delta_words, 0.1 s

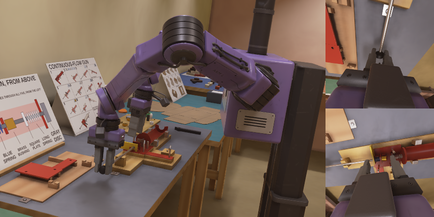R -51 399 1426, -10 99 -1, 28 4 96, 60. L -122 446 1153, 0 100 -1, 96 0 -28, 23. Base. Camera 492, 2 21 98, 99 -12 0

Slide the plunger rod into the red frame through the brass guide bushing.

R right 7 down 12 near 7 tipnear 2 tipright 5 L near 2 tipaway 0 close 23 B500500501
